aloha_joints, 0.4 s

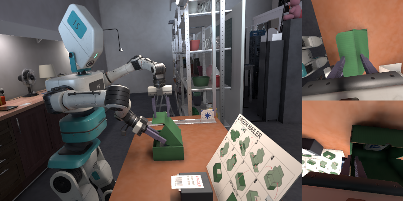R joints 95 20 -122 127 26 -88 124, 488 -74 115, 81 -1 -59, 3 100 3, 16. L joints 113 13 -107 82 114 -83 -25, 481 30 216, 0 0 -100, 100 1 0, 62. Torso joints 365. Base. Camera 550 -1011 552, -11 97 -23, 99 10 -8
[1.974, 0.226, -1.864, 1.433, 1.986, -1.441, -0.437, 0.48, 1.666, 0.346, -2.122, 2.209, 0.452, -1.541, 2.170, 0.13, 0.365, 0.000, 0.000, 0.000]

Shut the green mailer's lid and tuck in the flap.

[1.976, 0.226, -1.863, 1.433, 1.987, -1.442, -0.437, 0.49, 1.663, 0.339, -2.120, 2.253, 0.453, -1.587, 2.193, 0.13, 0.364, 0.000, 0.000, 0.000]
